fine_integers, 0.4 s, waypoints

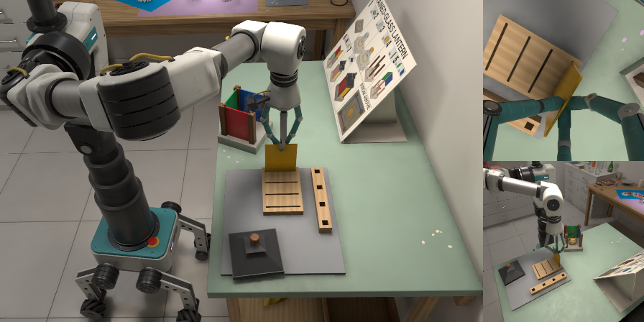R 555 -80 966, 0 1 -100, -11 99 1, 0, tips 0 -7 199, 4 3 199, -4 3 199. Base. Camera 580 -836 1705, -12 68 -72, 99 12 -4
55458,-7969,96571,1752,-31354,-82,0,0,-675,19854,395,323,19916,-366,325,19925,0,0,0

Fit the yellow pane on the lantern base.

55398,-8047,99744,1751,-31355,-76,3066,0,1538,18935,-2043,-1321,18516,2070,-1323,18484,-7,2,-1
